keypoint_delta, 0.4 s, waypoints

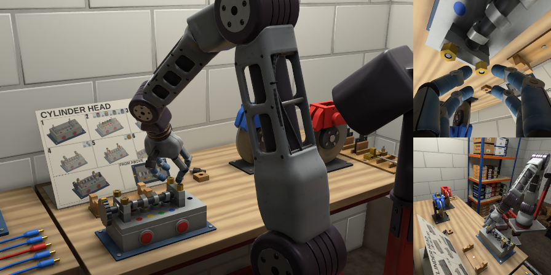R -94 451 1105, 15 88 46, -95 0 31, 28, tips 18 -22 146, 18 22 147, -18 22 146, -18 -22 146. Base. Camera 591, 0 30 95, 100 1 0

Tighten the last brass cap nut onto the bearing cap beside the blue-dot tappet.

R502501500487501506502501497t500504500i500495500m500496500r500505500 B500500500
